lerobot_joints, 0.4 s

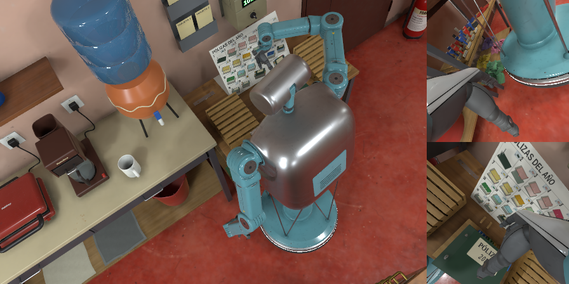R joints 106 51 -94 106 89 -87 61, 469 -234 935, -52 6 -85, 85 -9 -53, 72, tips 15 -12 123, 15 106 124, 6 44 74. L joints -16 14 8 52 83 -39 -128, 104 321 408, -8 12 -99, -57 81 14, 96, tips 15 12 123, 21 -106 124, 4 -106 125. Torso joints 242. Base. Camera -407 516 2327, 46 -19 -87, -62 -76 -17
{"right_j1.pos": 105.9, "right_j2.pos": 51.2, "right_j3.pos": -93.7, "right_j4.pos": 105.6, "right_j5.pos": 88.9, "right_j6.pos": -86.8, "right_j7.pos": 60.7, "right_grip.pos": 75, "right_thumb_x.pos": 14.7, "right_thumb_y.pos": -12.1, "right_thumb_z.pos": 122.7, "right_index_x.pos": 15.1, "right_index_y.pos": 105.6, "right_index_z.pos": 123.6, "right_middle_x.pos": 6.3, "right_middle_y.pos": 43.6, "right_middle_z.pos": 74.5, "left_j1.pos": -16.5, "left_j2.pos": 14.0, "left_j3.pos": 8.1, "left_j4.pos": 51.8, "left_j5.pos": 83.2, "left_j6.pos": -39.2, "left_j7.pos": -127.8, "left_grip.pos": 100, "left_thumb_x.pos": 15.2, "left_thumb_y.pos": 12.0, "left_thumb_z.pos": 123.1, "left_index_x.pos": 21.2, "left_index_y.pos": -105.6, "left_index_z.pos": 124.2, "left_middle_x.pos": 4.1, "left_middle_y.pos": -106.2, "left_middle_z.pos": 125.3, "t1.pos": 241.9, "forward.pos": 0.0, "left.pos": 0.0, "turn_left.pos": 0.0}

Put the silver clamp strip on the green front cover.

{"right_j1.pos": 105.9, "right_j2.pos": 51.2, "right_j3.pos": -93.7, "right_j4.pos": 105.7, "right_j5.pos": 88.9, "right_j6.pos": -86.7, "right_j7.pos": 60.7, "right_grip.pos": 75, "right_thumb_x.pos": 14.8, "right_thumb_y.pos": -12.2, "right_thumb_z.pos": 122.6, "right_index_x.pos": 15.5, "right_index_y.pos": 105.5, "right_index_z.pos": 123.5, "right_middle_x.pos": 6.1, "right_middle_y.pos": 43.1, "right_middle_z.pos": 75.2, "left_j1.pos": -16.6, "left_j2.pos": 14.1, "left_j3.pos": 8.1, "left_j4.pos": 51.9, "left_j5.pos": 83.2, "left_j6.pos": -39.2, "left_j7.pos": -127.7, "left_grip.pos": 100, "left_thumb_x.pos": 15.1, "left_thumb_y.pos": 11.9, "left_thumb_z.pos": 123.1, "left_index_x.pos": 21.2, "left_index_y.pos": -105.6, "left_index_z.pos": 124.3, "left_middle_x.pos": 4.1, "left_middle_y.pos": -106.1, "left_middle_z.pos": 125.3, "t1.pos": 241.9, "forward.pos": 15.6, "left.pos": 83.4, "turn_left.pos": 2.2}
